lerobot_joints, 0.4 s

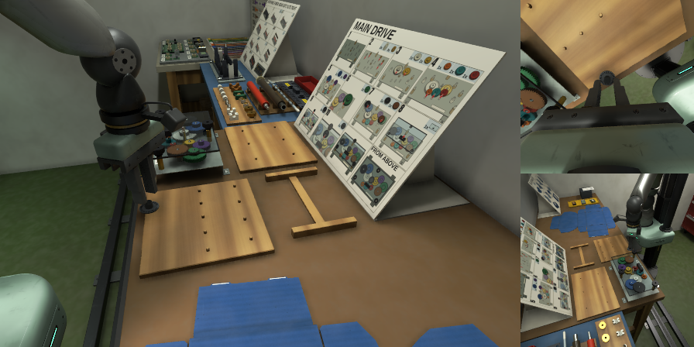R joints -96 15 -49 128 17 43 65, 273 293 45, 0 1 -100, -50 -87 -1, 23. Torso joints 396. Base. Camera 365 -201 362, 19 83 -53, 97 -23 -2
{"j1.pos": -95.6, "j2.pos": 15.3, "j3.pos": -49.1, "j4.pos": 128.0, "j5.pos": 17.3, "j6.pos": 42.9, "j7.pos": 64.6, "grip.pos": 21, "t1.pos": 396.2, "forward.pos": 0.0, "left.pos": 0.0, "turn_left.pos": 0.0}

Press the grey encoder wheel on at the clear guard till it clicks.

{"j1.pos": -93.0, "j2.pos": 17.9, "j3.pos": -46.7, "j4.pos": 129.1, "j5.pos": 20.7, "j6.pos": 40.0, "j7.pos": 61.4, "grip.pos": 21, "t1.pos": 396.3, "forward.pos": 0.0, "left.pos": 0.1, "turn_left.pos": 0.0}
